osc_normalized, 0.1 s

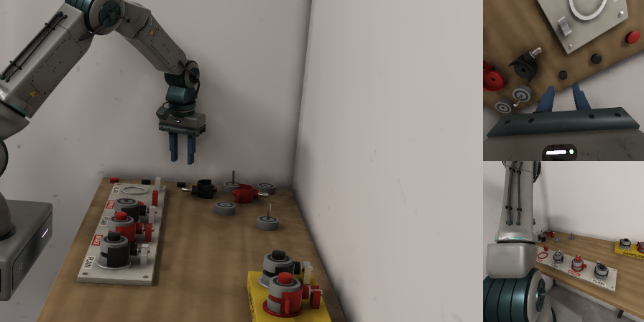R 449 430 78, 6 13 -99, -92 40 0, 36. Camera 534 -1404 543, 4 97 -24, 100 -2 8

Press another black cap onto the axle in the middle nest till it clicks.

[0.000, 0.000, 0.000, 0.000, 0.000, 0.000, 0.35]
